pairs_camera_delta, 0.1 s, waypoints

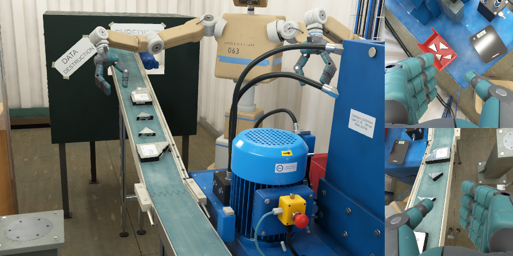R -369 -203 1990, 33 93 -19, -93 28 -24, 57, tips 0 -47 181, 43 36 184, 14 36 184, -14 36 184, -43 36 184. L 511 -204 1751, -4 100 -8, -89 0 46, 61, tips 0 47 181, 43 -40 184, 14 -40 184, -14 -40 184, -43 -40 184. Camera 742, 3 -96 -29

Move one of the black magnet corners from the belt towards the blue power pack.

R: position x=+15 y=+5 z=-6 rotation rx=+10.9 ry=+7.2 rz=+3.1 grip=-8 thumb thumb_x=+0 thumb_y=+8 thumb_z=-1 index index_x=+0 index_y=-4 index_z=-1 middle middle_x=+0 middle_y=-4 middle_z=-1 ring ring_x=+0 ring_y=-4 ring_z=-1 little little_x=+0 little_y=-4 little_z=-1 | L: position x=+0 y=+0 z=+0 rotation rx=+0.5 ry=+0.1 rz=-0.2 grip=-5 thumb thumb_x=+0 thumb_y=-4 thumb_z=+0 index index_x=+0 index_y=+2 index_z=+0 middle middle_x=+0 middle_y=+2 middle_z=+0 ring ring_x=+0 ring_y=+2 ring_z=+0 little little_x=+0 little_y=+2 little_z=+0
